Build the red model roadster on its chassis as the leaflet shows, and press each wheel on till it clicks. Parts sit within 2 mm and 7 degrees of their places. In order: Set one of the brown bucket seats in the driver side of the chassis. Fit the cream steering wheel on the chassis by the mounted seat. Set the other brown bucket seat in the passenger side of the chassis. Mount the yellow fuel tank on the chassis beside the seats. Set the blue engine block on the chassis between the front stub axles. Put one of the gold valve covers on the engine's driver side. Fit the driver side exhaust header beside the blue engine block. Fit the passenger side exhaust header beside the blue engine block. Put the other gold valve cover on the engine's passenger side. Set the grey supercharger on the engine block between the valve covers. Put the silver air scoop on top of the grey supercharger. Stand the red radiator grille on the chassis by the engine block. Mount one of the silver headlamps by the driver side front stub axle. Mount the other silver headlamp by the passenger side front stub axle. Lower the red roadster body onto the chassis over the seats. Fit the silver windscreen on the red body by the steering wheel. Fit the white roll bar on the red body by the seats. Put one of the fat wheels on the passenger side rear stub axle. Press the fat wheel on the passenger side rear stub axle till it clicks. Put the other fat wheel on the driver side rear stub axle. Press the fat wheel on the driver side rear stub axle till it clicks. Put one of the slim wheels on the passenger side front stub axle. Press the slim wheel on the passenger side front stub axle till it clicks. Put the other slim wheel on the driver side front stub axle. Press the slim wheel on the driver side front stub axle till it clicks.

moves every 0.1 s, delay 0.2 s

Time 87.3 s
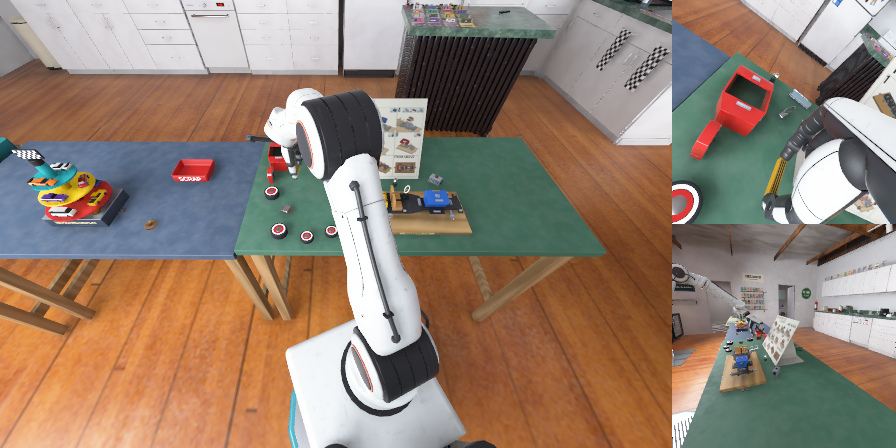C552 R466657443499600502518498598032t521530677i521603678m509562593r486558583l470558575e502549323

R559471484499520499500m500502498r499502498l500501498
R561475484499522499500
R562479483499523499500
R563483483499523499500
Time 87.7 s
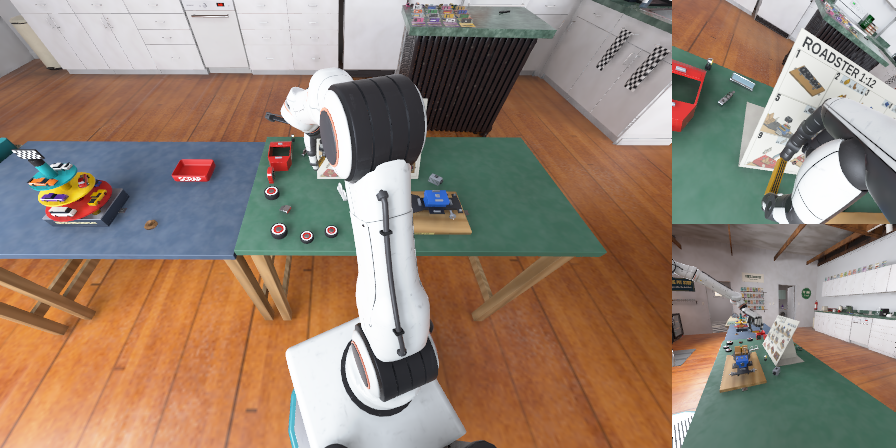C552 R491644437499600502547499588033t521530677i521603678m509564589r486560580l469560572e510541313

R563487483498523498500
R564490483498524498500
R565493482499525499500
R566496482499524499500
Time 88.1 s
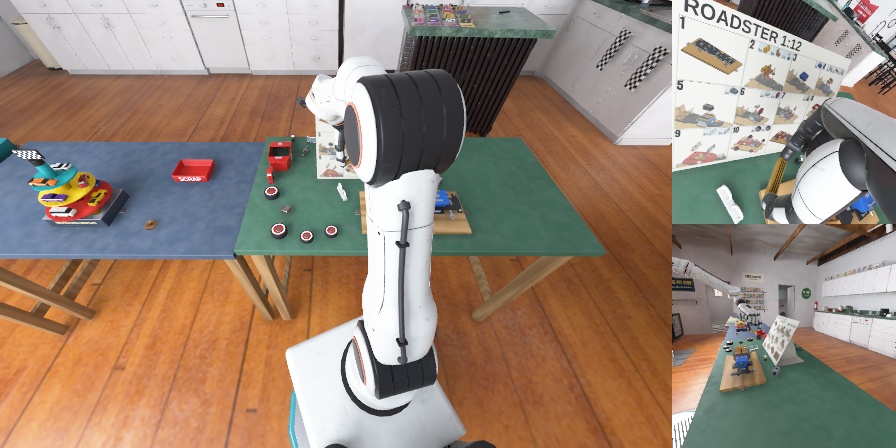C552 R518638430499600501574500567033t521530677i521603678m509564589r486560580l469560572e516538308

R565498483499523498500r500502499
R565501483499522498500
R565505482499521498500
R565509482499520499500
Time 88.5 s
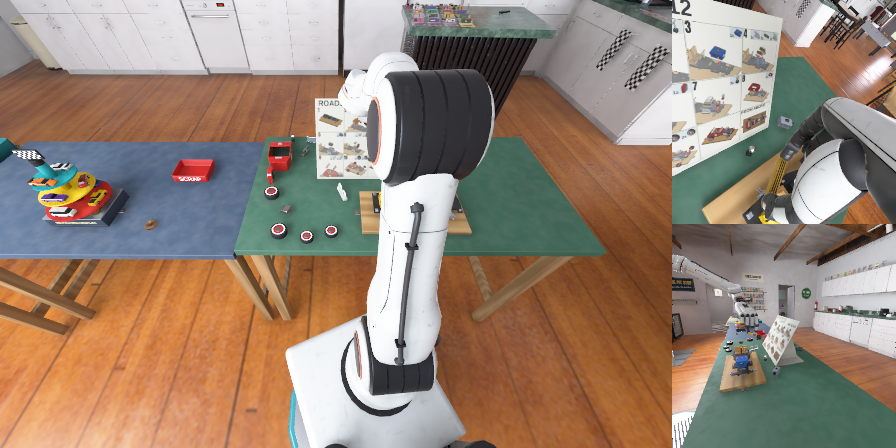C552 R546637423499600501592500538033t521530677i521603678m509564589r486561579l469560572e521538308

R562511483499518499500
R556514485499516498500
R548517487499513498500
R536517489500509499500
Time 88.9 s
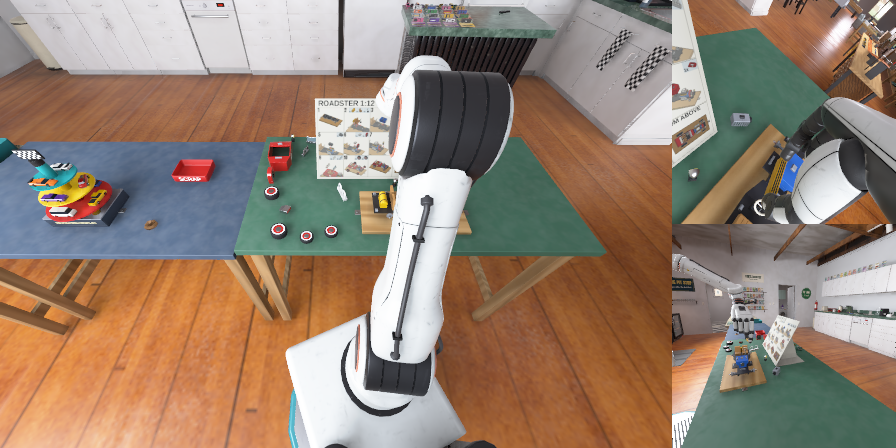C552 R575643415499600501600501509033t521530677i521603678m509564589r486561579l469560572e527539311

R528516491500506499500
R519515494500505498500
R511514497
R504510498500501499500
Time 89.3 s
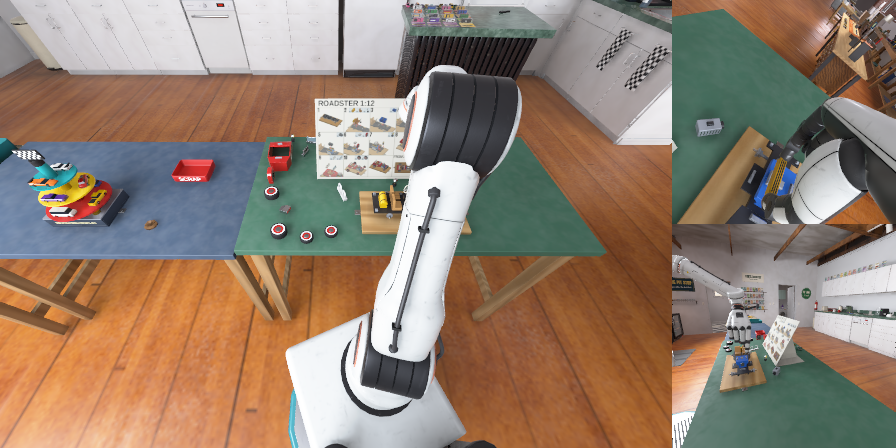C552 R586650412500600501600500500033t521530677i521603678m509564589r486561579l469560572e532542315

R501506498
hold
R500500499
hold
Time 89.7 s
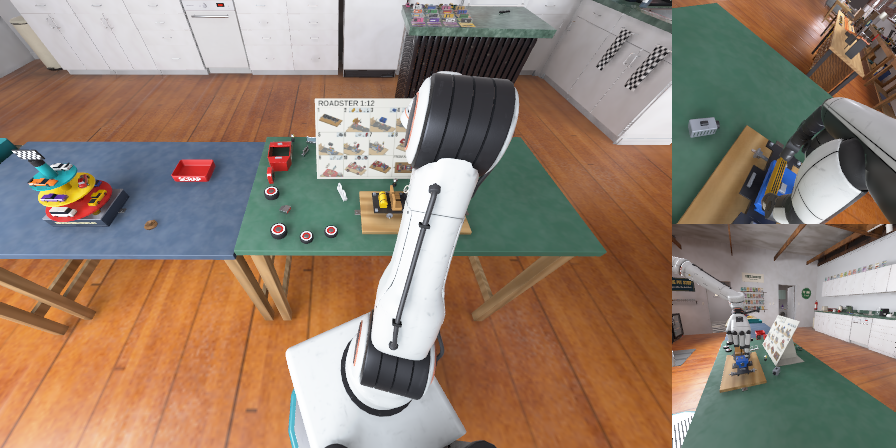C552 R587653412500600501600500500033t521530677i521603678m509564589r486561579l469560572e532543316

hold
hold
R499499499
R498499499
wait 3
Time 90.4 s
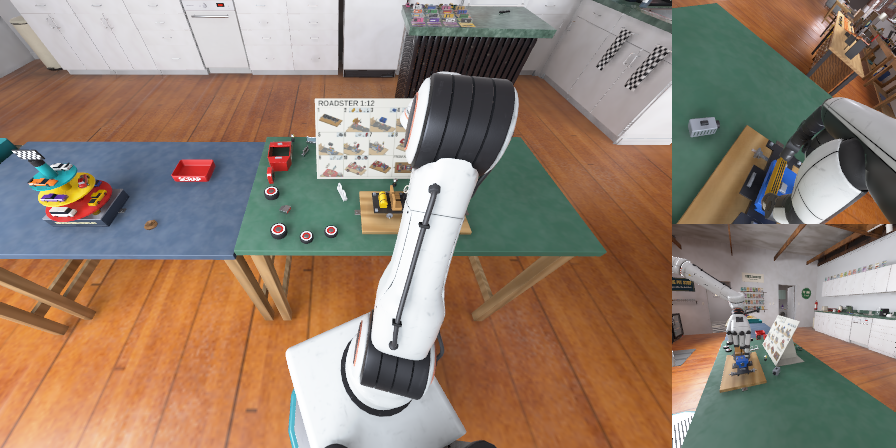C552 R586653412500600501600500500033t521530677i521603678m509564589r486561579l469560572e532543316

R500500499500501500500
R500502499
R499503499
R499503498
R500503498
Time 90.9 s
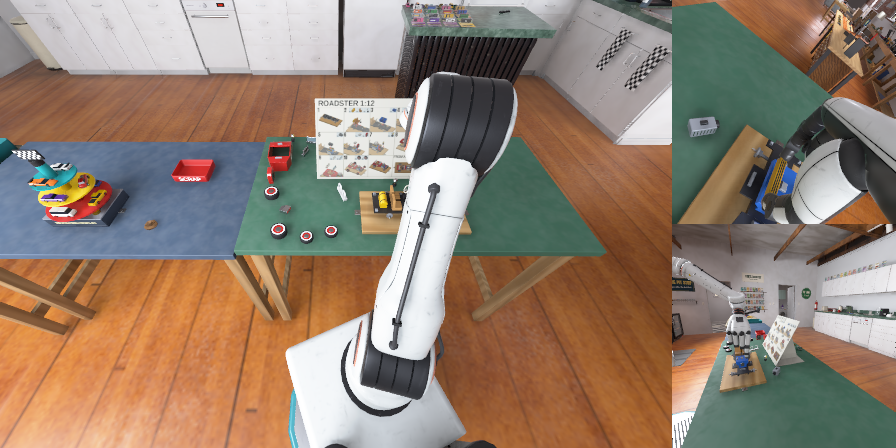C552 R586654412500600500600500499033t521530677i521603678m509564589r486561579l469560572e532543317

R500503499
R500503499
R499504499
R500504499
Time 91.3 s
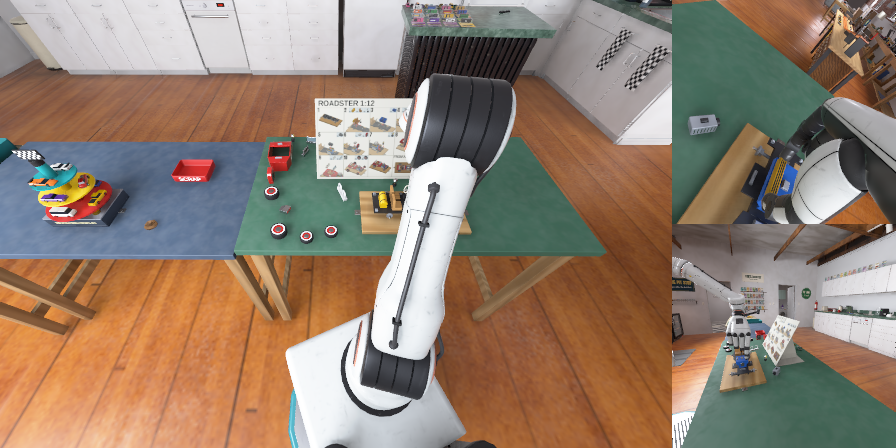C552 R586655412500600500600500499033t521530677i521603678m509564589r486561579l469560572e532543318

R500504499
R500504499
hold
R499499499
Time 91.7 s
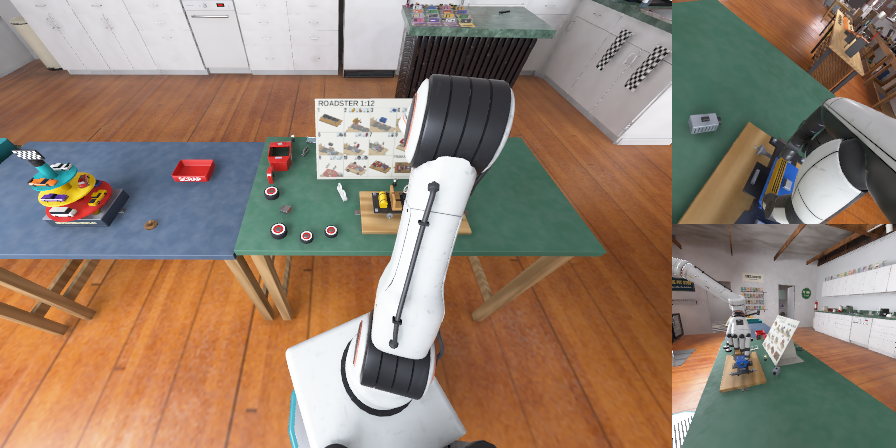C552 R586656412501600501600499499033t521530677i521603678m509564589r486561579l469560572e533544318

R499498499
hold
hold
hold
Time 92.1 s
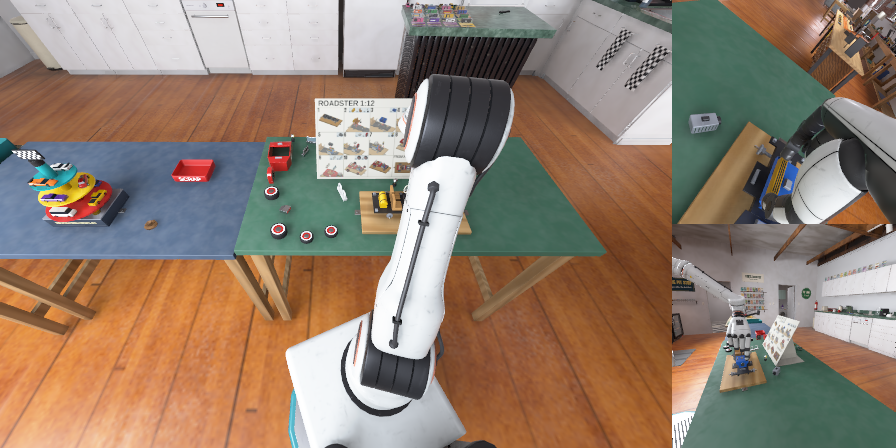C552 R586656412501600500600499499033t521530677i521603678m509564589r486561579l469560572e532544318

R500499499
Rt500510499i501490499
R500498499t500501500i500499500
Rt500499500i500501500
Rt500499500i500501500
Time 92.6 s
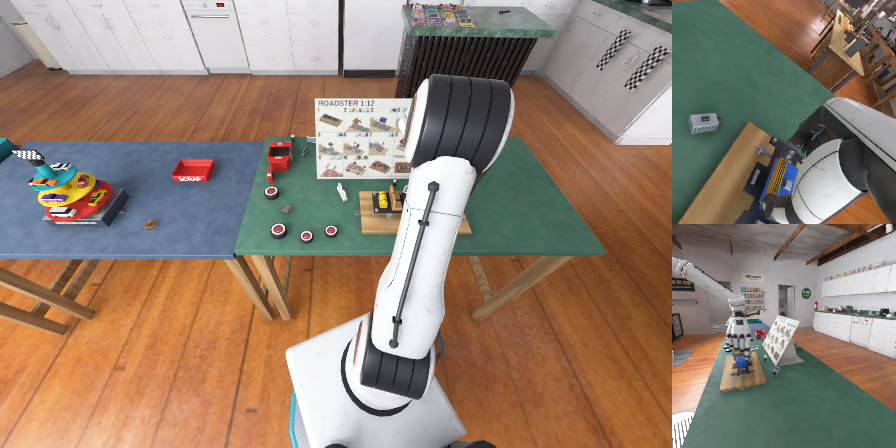C552 R586656412501600500600499499035t521529677i521604678m509564589r486561579l469560572e532544318

Rt500498500i500502500
Rt500498500i500502500
Rt500492500i500507500m500498505r500499502l500499502
Rt500494500i500505500m500499508r500497509l501497508
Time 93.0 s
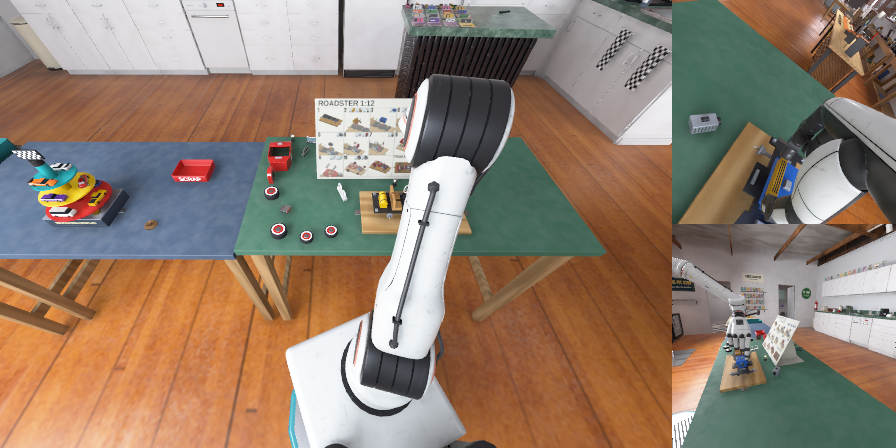C552 R586656412500600500600500499038t521527677i521607678m509564589r486561579l469560572e532543318

Rm500500508r500498506l501498505
Rm500500509r500496506l501498508
R500491498499499502500m500499507r500497505l501499506
R501481496498496505500t500502500i500499500m500499506r500499507l501499506
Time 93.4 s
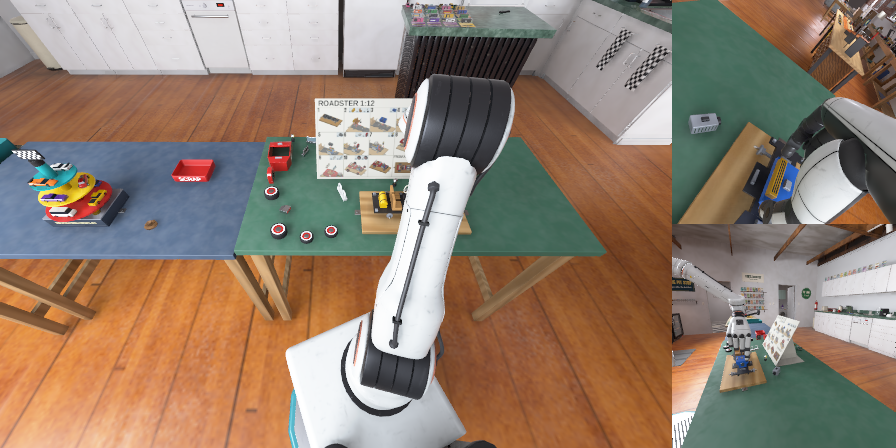C552 R586656412500600500600500499045t521521677i521611678m509563599r486558587l469557579e532543318

R504476491495492509500t501505500i501497500
R507478484492488513500t500502500i500499500
R508483480492484516500i500499500
R508488478494482517500
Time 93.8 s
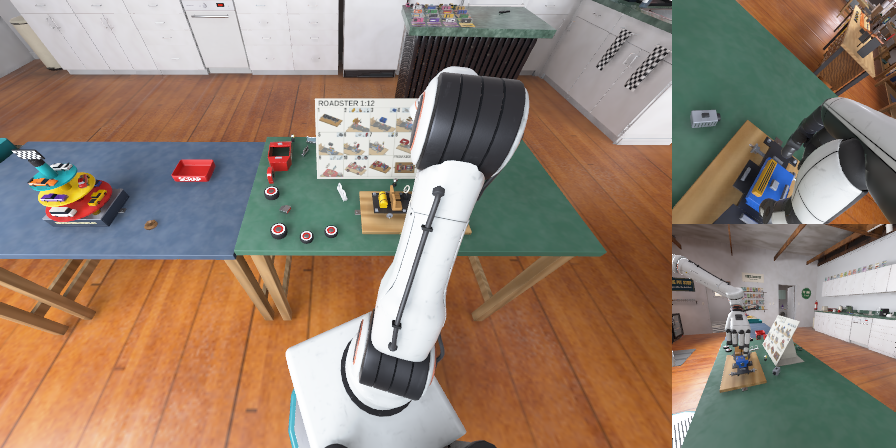C552 R587648408488599492599512510041t521524677i521609678m509562605r486557593l470556585e534541313

R508491477497480517500
R509493475500479516500
R508496474503478514500
R507498473507477512500
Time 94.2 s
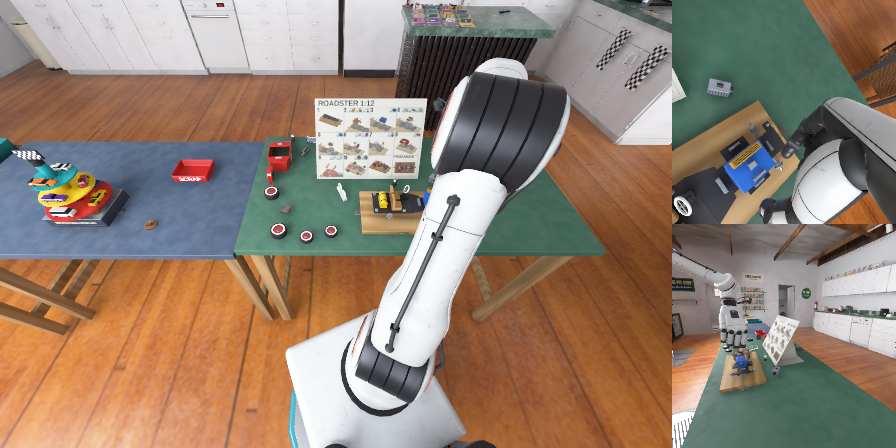C552 R590644396467592479583539540041t521523677i521609678m509562605r486557593l470556585e539539306

R506500471510477509500
R506502470513478505500
R505505469515480500500
R504507468516482496500
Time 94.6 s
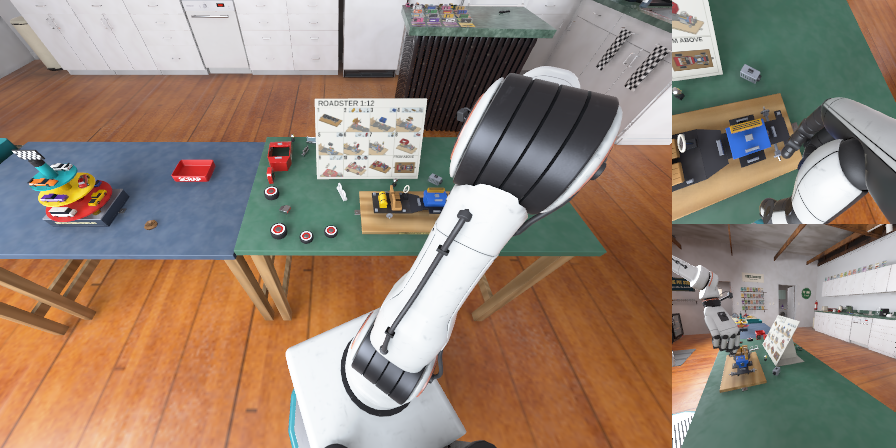C552 R592644384465592481559538572041t521523677i521609678m509562605r486557593l470556585e539536296

R502510467515484491500
R502514468513486486500
R501517470511490485500
R501520473508493485500
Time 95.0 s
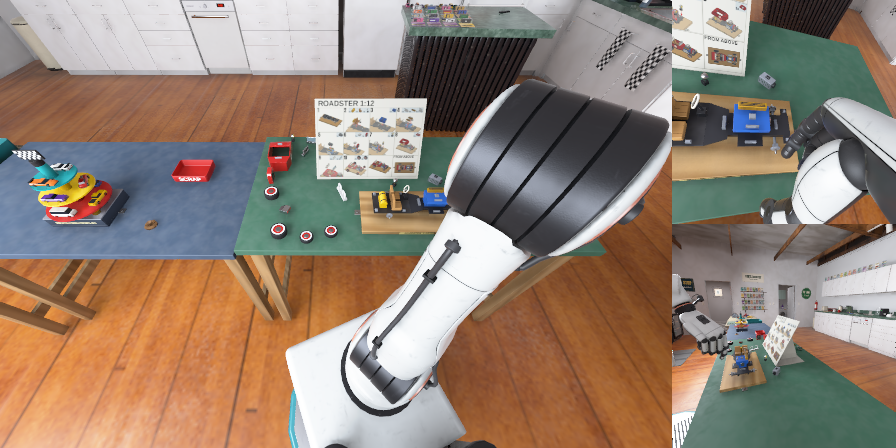C552 R595650371483598495543512589041t521523677i521609678m509562605r486557593l470556585e532532284

R501518478504495487500
R501513484501497492500
R501507491500499496500
R500503496
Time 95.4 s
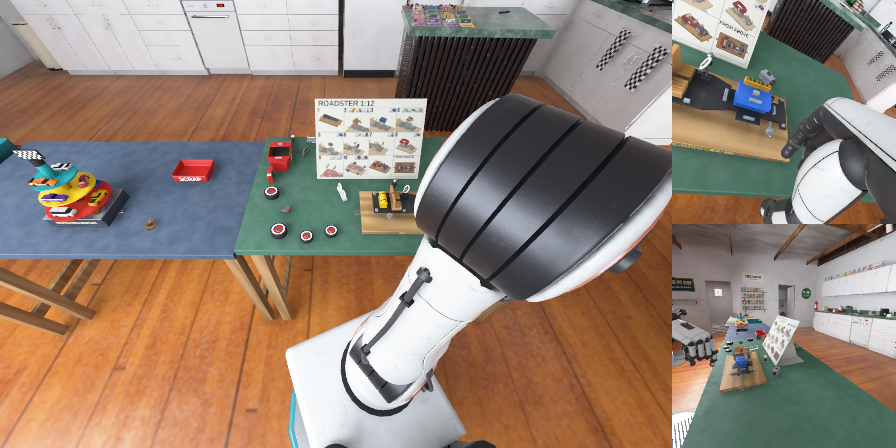C552 R597657363499600500538500592041t521523677i521609678m509562605r486557593l470556585e526531278

hold
hold
hold
hold
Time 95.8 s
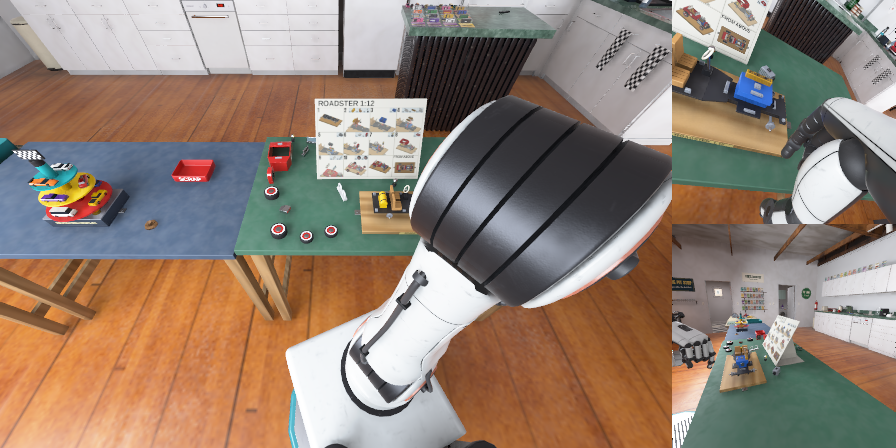C552 R597657363500600500538500592041t521523677i521609678m509562605r486557593l470556585e526531277

hold
R500500502
hold
hold
hold
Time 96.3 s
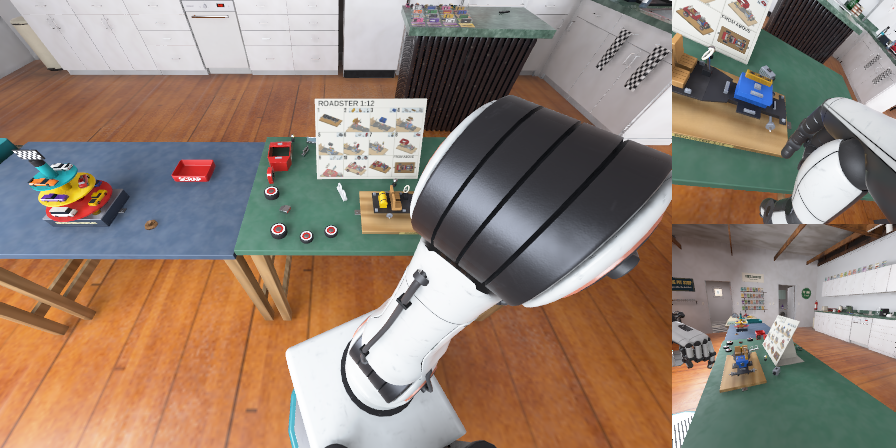C552 R597657363499600500538500592041t521523677i521609678m509562605r486557593l470556585e526531278

hold
B499498501
B497494501
B495489502
B492485503
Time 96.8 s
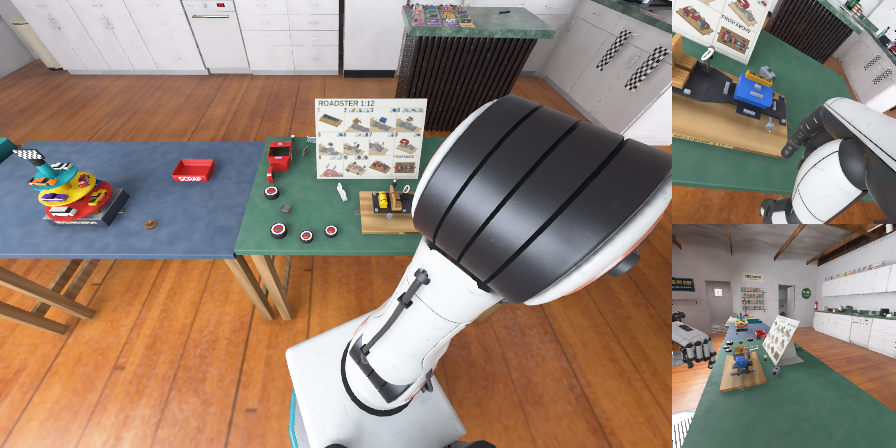C552 R597657363500600500538500592041t521523677i521609678m509562605r486557593l470556585e527531278

B490481505
B489478505
B487474506
B485470507
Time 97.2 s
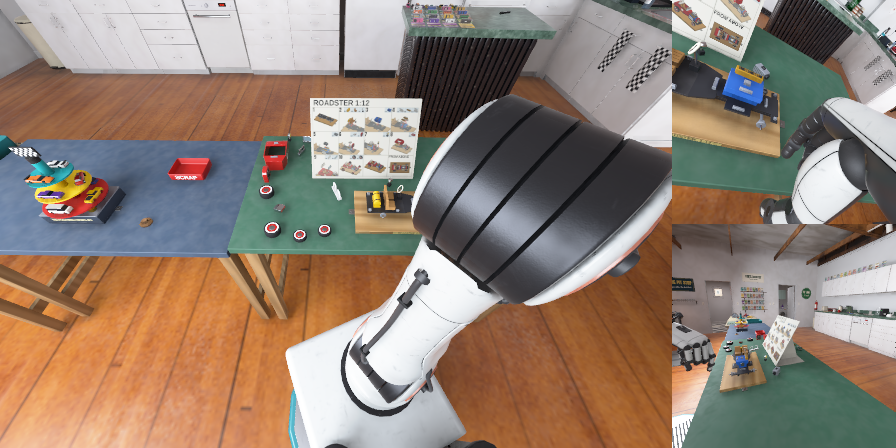C552 R597657363500600500538500592041t521523677i521609678m509562605r486557593l470556585e526531278

B483466508
B482462509
B480459509
B479456510
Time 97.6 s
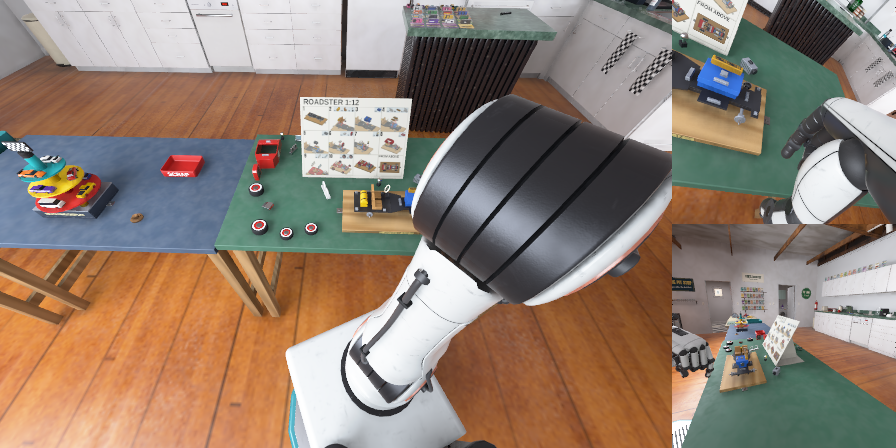C552 R597657363500600500538500592041t521523677i521609678m509562605r486557593l470556585e526531278

B477453511
B476450512
B474447512
B473445513
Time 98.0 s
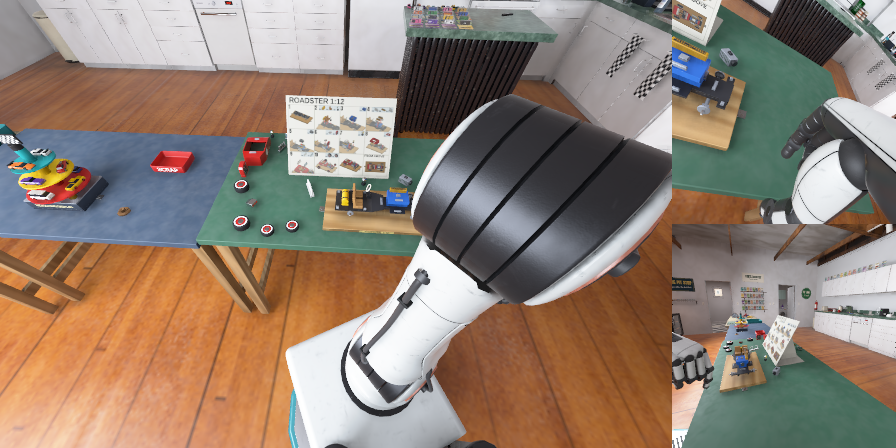C552 R597657363500600500538500592041t521523677i521609678m509562605r486557593l470556585e523531278

B472443513
B471441514
B470438514
B469437514
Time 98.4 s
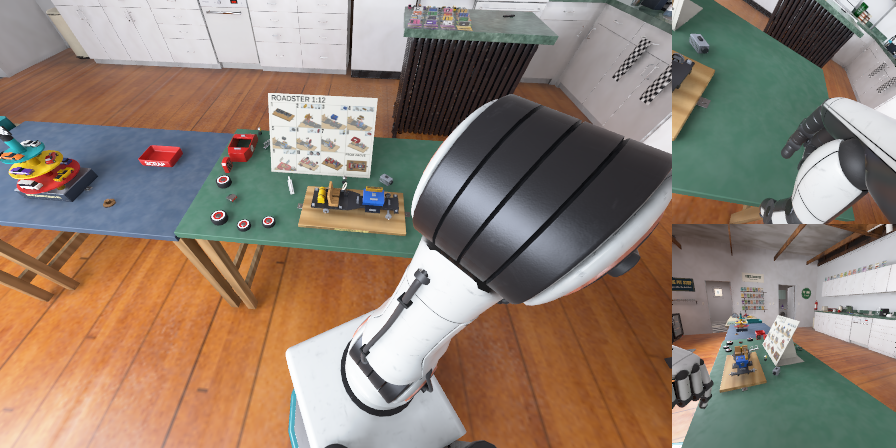C552 R597657363500600500538500592041t521523677i521609678m509562605r486557593l470556585e526531278

B469436515
B468435515
B468434515
B467433516
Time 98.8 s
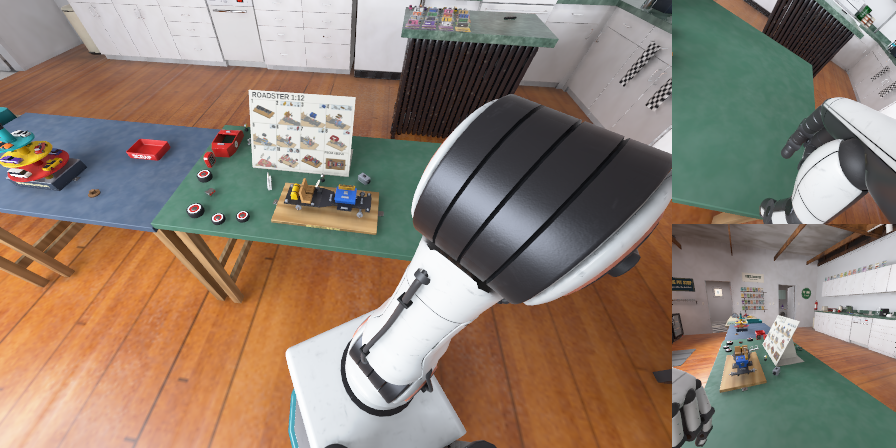C552 R597657363500600500538500592041t521523677i521609678m509562605r486557593l470556585e526531278

B468433516
B468433515
B467433515
B467433516
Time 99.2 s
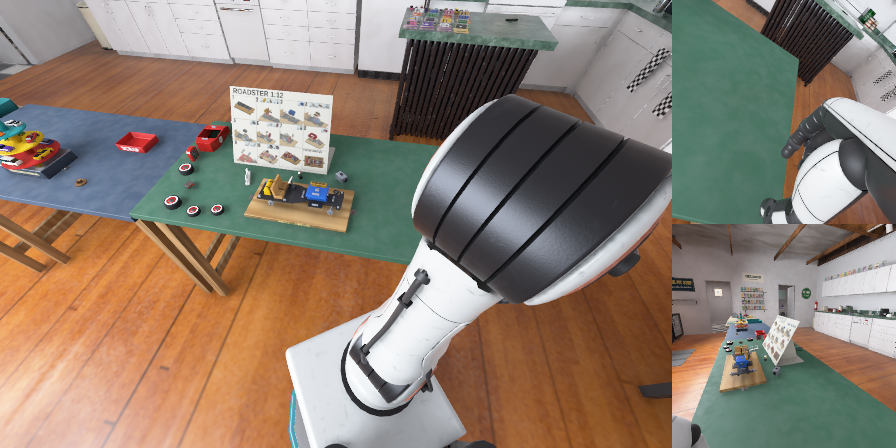C552 R597657363500600500538500592041t521523677i521609678m509562605r486557593l470556585e526531278

B468434516
B469434515
B469435514
B469438514
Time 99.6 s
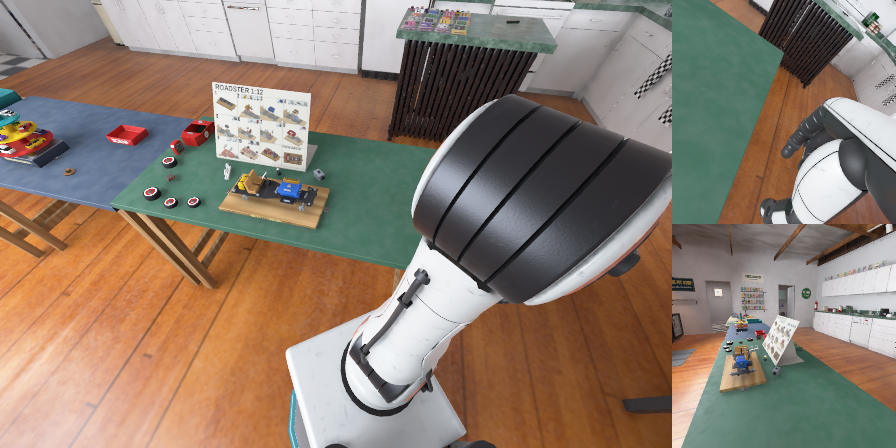C552 R597657363499600500538500592041t521523677i521609678m509562605r486557593l470556585e522531278

B470439514
B471441514
B473444513
B474447513
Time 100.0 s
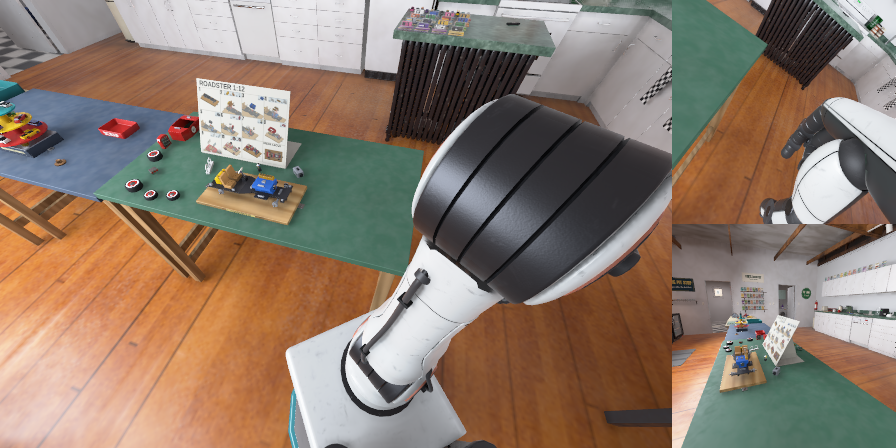C552 R597657363499600500538500592041t521523677i521609678m509562605r486557593l470556585e526531278

R498499500 B474448512
B476451511
B478454510
B479457510
